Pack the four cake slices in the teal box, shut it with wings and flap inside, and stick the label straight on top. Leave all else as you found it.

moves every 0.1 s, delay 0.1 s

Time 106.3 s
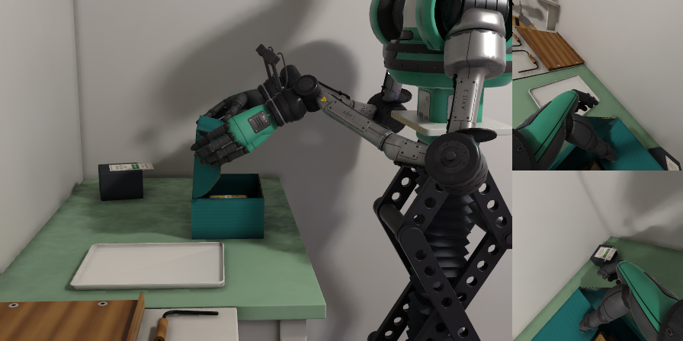C513 R475558650437545437439522577090t515494625i521600626m504598625r488599621l472594608e590560701 L477558587431545557553478582091t516507624i521403626m504400626r487401622l472401605e587559531

R503500496498501500500t499511500i500489500m500488500r500487500l500489500 L502500506t499494499i500511500m500512500r500512500l500508503
R503500495498501500500t499513500i500488500m500488500r500488500l500489500 L501500505502500500500t499494499i500511500m500512500r500512500l500508502
R502500495t499514500i500488500m500488500r500488500l500502500 L501500505t499491500i500511500m500512500r500512500l500503501e499500501
R502500495499500499500t499512500i500488500m500488500r500488500 L502500505502499499500t499490500i500511500m500512500r501500500e498501501
R502500495498500499500t499511500i500488500m500489500r500496500 L502499505t499490500i500511500m500513500r500497500e499501503
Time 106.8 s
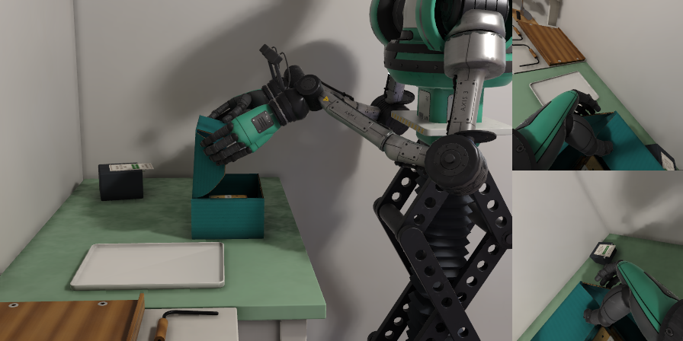C513 R477558647436544437441525577054t516511624i521581625m504578625r488578621l473579610e591561699 L479558590431543557552475582059t516494625i521421626m504420626r487419622l472413609e588560533

R502500496498501500500t499511500i500495500m500499500r500503500 L502499505501500500500t500491500i500506500m500501500
R502500496499501500500t500509500i500495500m500502500l500501500 L502499505502500500500t500490499i500501499m500498499
R502502495499501499500t500506499i500496499m500496499r500499500 L502502505t500489499r500499500
R501504495498500499500t501511497i500491498m500493498r500498500 L501504505501499500500t500495499i500508499m500506499r500501500l500501500
R499505496t500503499i500495499m500495499r500499500 L499505504t500490498i500513498m500509499r500502500
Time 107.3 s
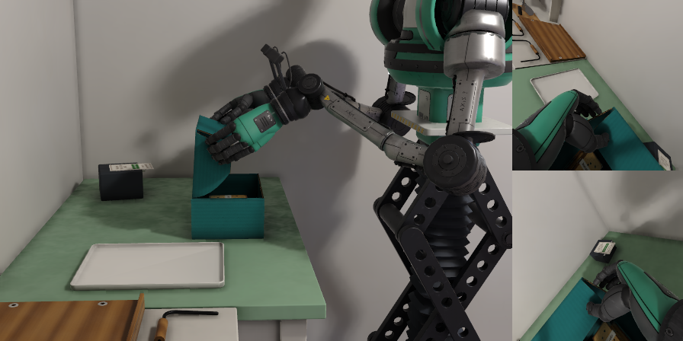C513 R478558645436543436442528577035t516523625i521572626m504574626r488577622l473585609e592562696 L480558592430542558551472581039t515480624i521427625m504424625r487416622l472412609e588561535

R498506497t500502500i500495500m500495500r500499500l500501500 L497506502501500499500t500498499i500508499m500506499r500501500
R497507498 L497507501t500498500i500506499m500504500r500501500
R497507498t499501500i500496500m500497500 L497507501r500501500
Rt498502499i500496499m500497499r500499500 L497506501
R498504498l500501500 Li500504500
